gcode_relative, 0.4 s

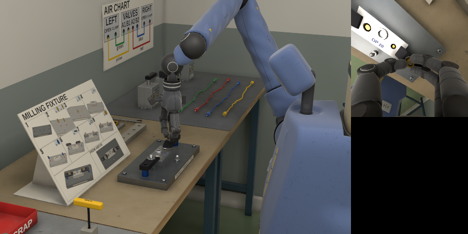R 509 -7 74, 0 1 -100, 45 -89 0, 6, tips 0 -17 159, 15 11 160, -15 12 160. Base. Camera 134 1724 766, 19 -92 -33, -98 -21 2

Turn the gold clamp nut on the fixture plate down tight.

G91 G1 X1.2 Y0.3 Z-0.6 A0.0 B0.1 C-41.2 S0.0
M100 (thumb) 0.0 1.9 -1.1
M100 (index) 0.0 -2.1 -1.6
M100 (middle) 0.0 -2.4 -1.3
